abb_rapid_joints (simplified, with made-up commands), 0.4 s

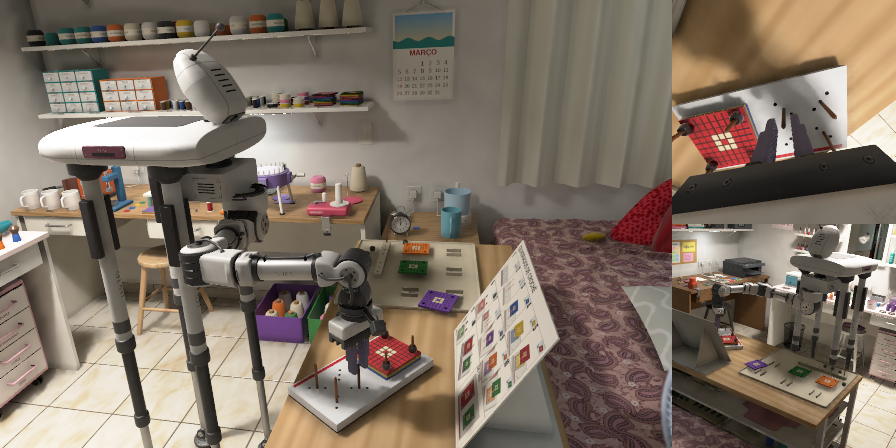R joints 84 96 -86 85 95 -95 32, 671 -379 84, 0 0 -100, -52 -86 0, 20. Torso joints 555. Base. Camera 923 -1232 723, -30 89 -34, 95 30 -5
MoveAbsJ [84.3,95.6,-85.5,85.1,95.4,-94.7,32.4], v10, fine, tool0;
g_MoveTo 19.7;
Set_torso [555.5];
Set_base [0.0,0.0,0.0];

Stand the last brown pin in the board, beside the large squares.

MoveAbsJ [85.1,98.3,-81.6,95.9,99.3,-97.1,40.4], v200, fine, tool0;
Set_torso [554.5];
Set_base [0.0,-0.1,0.0];
